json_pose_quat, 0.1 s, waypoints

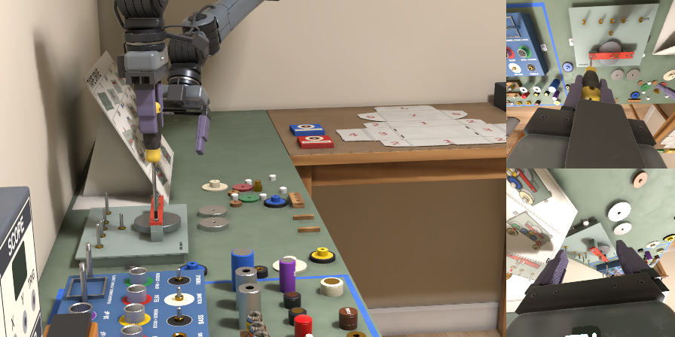R 303 203 127, 16 52 -84, -95 30 1, 90. L 336 447 230, -2 -1 -100, -21 -98 1, 31. Base. Camera 268 1793 526, -7 -96 -27, -100 8 -2
{"right": {"position": [0.303, 0.203, 0.127], "rotation": [0.228, -0.567, 0.773, 0.172], "gripper": 0.090}, "left": {"position": [0.336, 0.447, 0.230], "rotation": [0.004, 0.995, -0.104, -0.009], "gripper": 0.031}, "base": [0.000, 0.000, 0.000]}

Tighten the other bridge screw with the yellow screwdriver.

{"right": {"position": [0.303, 0.202, 0.127], "rotation": [0.232, -0.566, 0.771, 0.174]}, "left": {"position": [0.335, 0.448, 0.225], "rotation": [-0.001, 0.937, -0.350, -0.005], "gripper": 0.000}}
